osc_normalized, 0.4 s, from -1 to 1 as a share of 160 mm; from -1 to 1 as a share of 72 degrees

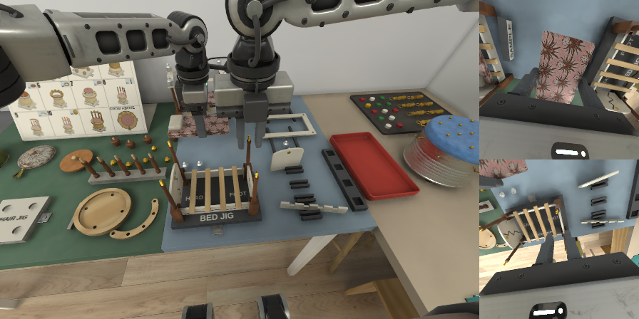R 381 -57 192, 0 0 -100, -1 -100 0, 22. L 540 45 121, 0 0 -100, -100 1 0, 76. Base. Head -6 49. Camera 118 -8 443, 66 -7 -75, -11 -99 0

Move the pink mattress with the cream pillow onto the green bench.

[-0.048, 0.150, -0.320, 0.000, 0.000, 0.000, 0.60, 0.001, 0.001, -0.461, 0.000, 0.000, 0.000, -0.31, 0.000, 0.000, 0.000, 0.000, 0.000]
